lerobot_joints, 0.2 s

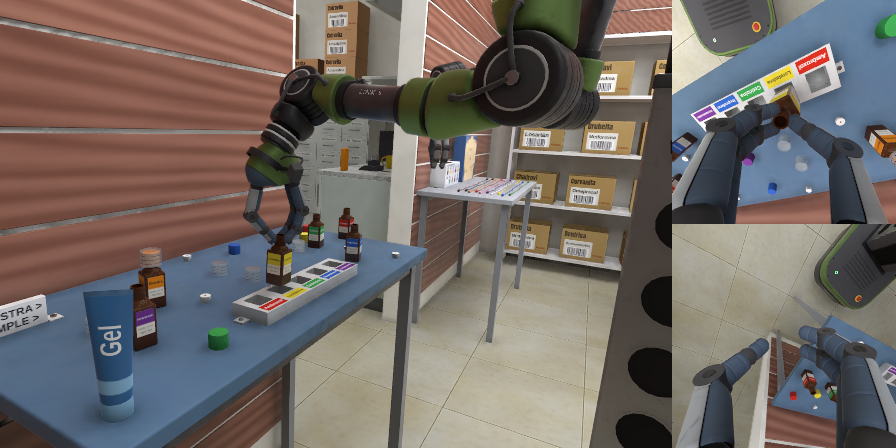R joints 17 4 105 -16 -77 -153, 501 -375 998, -5 5 -100, -70 71 7, 33, tips 0 -25 146, 12 24 146, -12 24 146. L joints 4 -11 105 -33 -81 -110, 408 289 908, -2 -8 -100, 31 95 -8, 7, tips 0 12 144, 12 -13 146, -12 -11 146. Torso joints 781. Base. Camera -155 765 1091, 66 -72 -22, -73 -68 4
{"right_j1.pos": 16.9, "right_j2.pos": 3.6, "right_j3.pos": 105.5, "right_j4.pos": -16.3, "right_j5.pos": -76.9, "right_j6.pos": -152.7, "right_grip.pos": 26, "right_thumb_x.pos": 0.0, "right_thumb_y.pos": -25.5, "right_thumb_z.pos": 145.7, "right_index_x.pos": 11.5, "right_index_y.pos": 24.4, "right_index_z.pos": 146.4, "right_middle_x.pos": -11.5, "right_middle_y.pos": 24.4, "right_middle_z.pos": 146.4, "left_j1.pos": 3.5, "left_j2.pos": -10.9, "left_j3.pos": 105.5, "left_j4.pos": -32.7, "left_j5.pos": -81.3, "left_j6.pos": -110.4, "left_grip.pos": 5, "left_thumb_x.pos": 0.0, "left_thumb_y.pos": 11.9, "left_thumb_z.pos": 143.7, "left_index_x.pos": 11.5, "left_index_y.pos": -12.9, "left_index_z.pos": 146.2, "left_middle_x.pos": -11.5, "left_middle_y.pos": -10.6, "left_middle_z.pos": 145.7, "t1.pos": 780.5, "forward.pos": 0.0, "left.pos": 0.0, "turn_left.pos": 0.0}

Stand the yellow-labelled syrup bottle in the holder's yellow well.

{"right_j1.pos": 16.9, "right_j2.pos": 3.6, "right_j3.pos": 105.5, "right_j4.pos": -16.3, "right_j5.pos": -76.9, "right_j6.pos": -152.7, "right_grip.pos": 26, "right_thumb_x.pos": 0.0, "right_thumb_y.pos": -25.8, "right_thumb_z.pos": 145.8, "right_index_x.pos": 11.5, "right_index_y.pos": 24.7, "right_index_z.pos": 146.5, "right_middle_x.pos": -11.5, "right_middle_y.pos": 24.7, "right_middle_z.pos": 146.5, "left_j1.pos": 5.2, "left_j2.pos": -10.9, "left_j3.pos": 105.1, "left_j4.pos": -30.0, "left_j5.pos": -79.1, "left_j6.pos": -114.4, "left_grip.pos": 0, "left_thumb_x.pos": 0.0, "left_thumb_y.pos": -7.1, "left_thumb_z.pos": 134.7, "left_index_x.pos": 11.5, "left_index_y.pos": 6.1, "left_index_z.pos": 137.2, "left_middle_x.pos": -11.5, "left_middle_y.pos": 4.5, "left_middle_z.pos": 138.6, "t1.pos": 780.6, "forward.pos": -0.1, "left.pos": 0.0, "turn_left.pos": 0.0}
